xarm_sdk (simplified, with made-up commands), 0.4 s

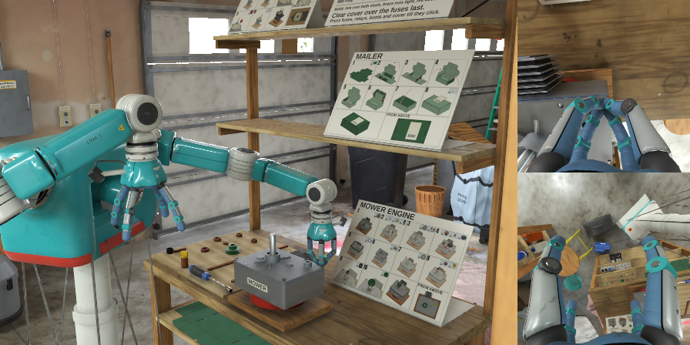R 386 -326 444, 1 1 -100, 0 100 1, 126, tips 0 -73 123, 72 0 123, 0 72 123, -72 0 123. L 608 268 159, 1 1 -100, 99 17 1, 0, tips 0 6 122, 6 0 122, 0 -6 122, -7 0 122. Base. Camera 906 -1187 751, -31 93 -21, 95 32 -2
right.set_servo_cartesian([386.2, -326.3, 443.8, 179.6, 0.3, 179.9])
right.set_gripper_position(850)
right.move_thumb(0.0, -72.6, 123.2)
right.move_index(72.4, 0.0, 123.3)
right.move_middle(0.0, 72.4, 123.3)
right.move_ring(-72.4, 0.0, 123.3)
left.set_servo_cartesian([608.0, 267.6, 159.1, 179.6, -0.3, 99.6])
left.set_gripper_position(0)
left.move_thumb(0.0, 5.8, 122.1)
left.move_index(6.1, 0.0, 121.9)
left.move_middle(0.0, -6.4, 122.2)
left.move_ring(-7.2, 0.0, 121.7)
base.move(0.0, 0.0, 0.0)

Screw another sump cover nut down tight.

right.set_servo_cartesian([387.8, -325.7, 443.5, 179.6, 0.2, 179.9])
right.move_index(72.3, 0.0, 123.3)
right.move_ring(-72.3, 0.0, 123.3)
left.set_servo_cartesian([608.6, 268.5, 151.7, 179.8, -0.7, 76.3])
left.move_thumb(0.0, -4.4, 116.1)
left.move_index(-8.1, 0.0, 112.8)
left.move_middle(0.0, 9.2, 112.4)
left.move_ring(6.1, 0.0, 112.8)
base.move(0.0, 0.2, 0.0)
